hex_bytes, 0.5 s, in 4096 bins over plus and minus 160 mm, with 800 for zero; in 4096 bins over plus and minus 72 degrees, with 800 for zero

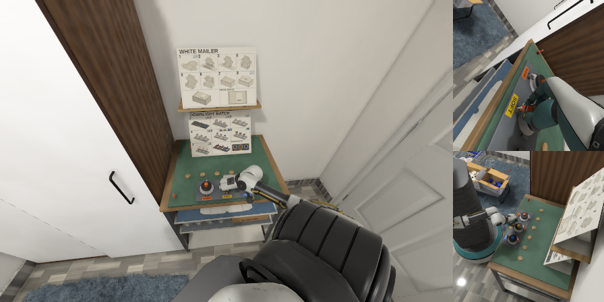R 1 705 465, -5 95 32, -100 -3 -5, 0, tips 15 36 124, 16 57 125, 6 33 83, -10 43 56, -22 41 51. Base. Head -43 42. Camera 753, 0 67 74, 100 0 0

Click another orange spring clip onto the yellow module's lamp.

8187E784D8048037FEFFF8008008008008008007FF822821800800800800800800800800800800800
